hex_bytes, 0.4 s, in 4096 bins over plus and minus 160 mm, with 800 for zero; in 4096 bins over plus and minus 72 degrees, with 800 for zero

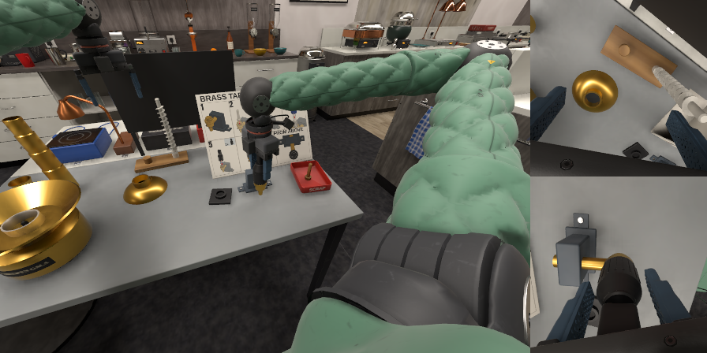R -14 354 466, 0 100 0, 59 0 -81, 56. L -455 194 628, 0 100 0, 77 0 64, 110. Camera 475, 0 63 78, 100 0 0

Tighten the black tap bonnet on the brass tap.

80280080380180031A7CB8007FE800800800800000
